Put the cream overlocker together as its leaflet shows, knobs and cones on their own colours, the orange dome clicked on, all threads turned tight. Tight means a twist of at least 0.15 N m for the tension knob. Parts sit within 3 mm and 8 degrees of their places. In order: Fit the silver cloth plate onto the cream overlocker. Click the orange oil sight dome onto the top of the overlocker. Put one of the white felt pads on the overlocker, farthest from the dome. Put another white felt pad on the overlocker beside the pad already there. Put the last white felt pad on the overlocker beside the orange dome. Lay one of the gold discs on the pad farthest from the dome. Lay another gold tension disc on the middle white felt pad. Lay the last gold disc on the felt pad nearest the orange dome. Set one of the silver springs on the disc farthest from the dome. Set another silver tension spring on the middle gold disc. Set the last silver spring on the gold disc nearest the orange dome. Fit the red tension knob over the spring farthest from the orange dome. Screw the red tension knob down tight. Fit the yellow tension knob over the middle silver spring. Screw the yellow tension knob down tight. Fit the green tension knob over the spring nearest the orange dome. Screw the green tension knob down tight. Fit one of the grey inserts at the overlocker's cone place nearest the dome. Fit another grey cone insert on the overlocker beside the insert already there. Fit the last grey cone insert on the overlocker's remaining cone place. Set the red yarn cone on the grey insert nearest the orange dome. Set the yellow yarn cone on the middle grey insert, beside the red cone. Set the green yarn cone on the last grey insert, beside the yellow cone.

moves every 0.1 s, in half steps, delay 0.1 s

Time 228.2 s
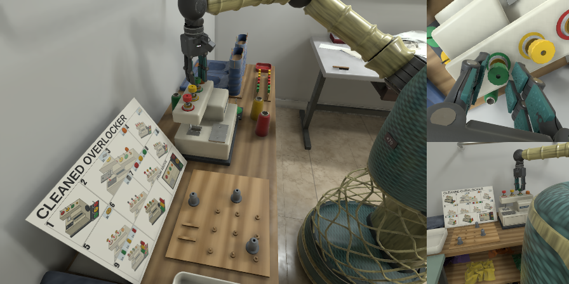C541 R482590444500600500427500431036e582535510

R500500500500394500500e492528511
R500500500500392500500
R500500497498402499500
R500500497498422499500e494520505
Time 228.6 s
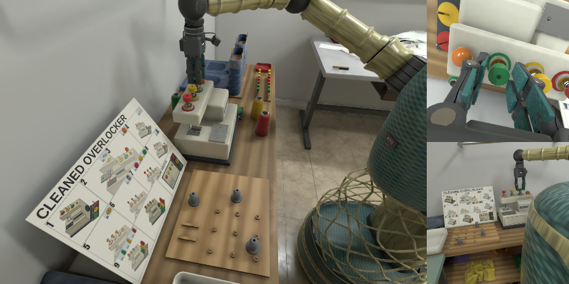C541 R481590444500600500496500400036e580539512

R501500498500446500500
R500500500500474500500
hold
hold
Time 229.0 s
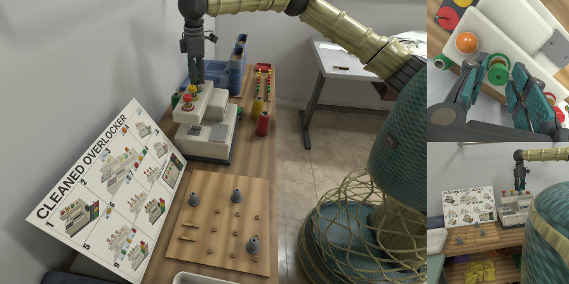C541 R481590444500600500520500402036e580541513

hold
R500500500500500500484
hold
hold
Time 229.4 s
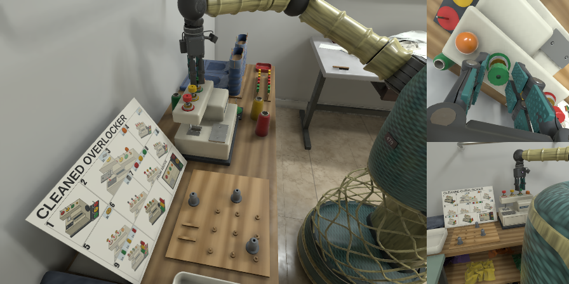C541 R481590444500600500520500402027e580541513

hold
R501500498500512500500
R501500498502532501500
R501500498502558501500
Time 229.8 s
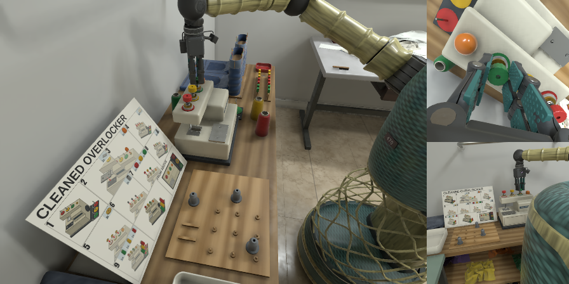C541 R481590444500600500510500400027e580540512

R501500498500584500500e505484496
R500500500500600500500
R500500500500604500500e506480492
R501500498501606498500
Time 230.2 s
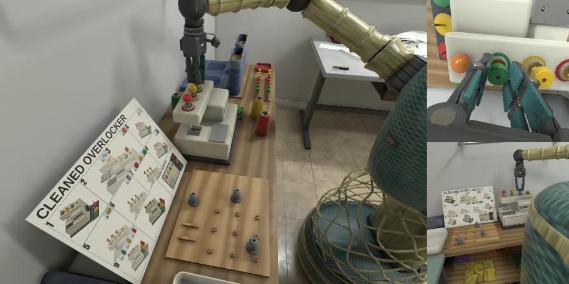C541 R481590444500600500444500417027e581536511

R501500498501606498500e505478489
R501500498501606498500
R501500498501606498500e506476487
R500500500501606498500
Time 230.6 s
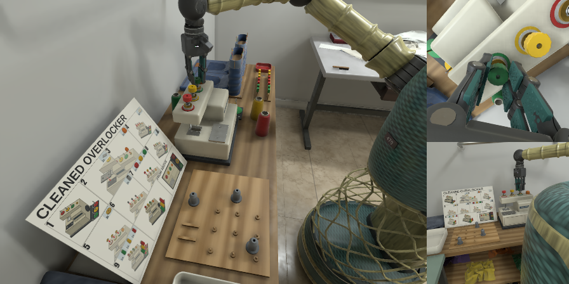C541 R482590444500600500402500481026e583531509

R500500500501606498500e506474485
R500500500501606498500
R500500500501606498500e505472482
R500500500501606498500
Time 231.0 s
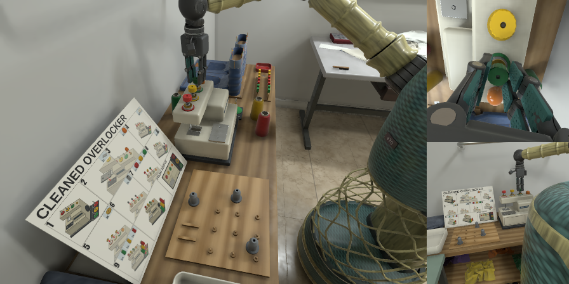C541 R482590444500600500417500556026e585525506

R500500500501606498500e505472479
R500500500501606498500
R500500500501606498500e507470476
R500500500500606500500
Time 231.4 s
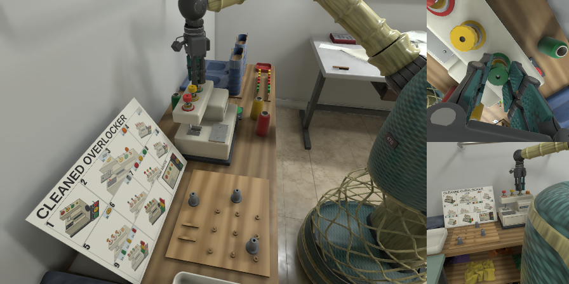C541 R482590444500600500481500598026e586518501

R500500500501606498500e509466470
R500500500503606500500e507468469
R500500500503606500500
R500500500503606500500e508464461
